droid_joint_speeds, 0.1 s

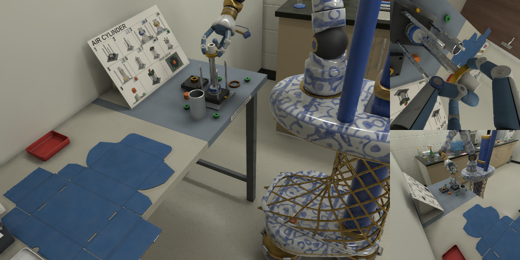R joints 48 23 44 118 42 61 -124, 433 125 1012, -3 79 -61, -1 61 79, 46, tips 0 28 103, 29 14 147, -30 13 147. Torso joints 506. Base. Camera -215 1106 1580, 49 -62 -61, -82 -56 -10

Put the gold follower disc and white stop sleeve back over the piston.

[0.00, 0.06, -0.02, 0.03, -0.02, -0.05, -0.05, 0.78, 0.000, 0.000, 0.000, 0.000, 0.000, 0.000, 0.000, 0.000, 0.000, 0.000, 0.000, 0.000, 0.00]
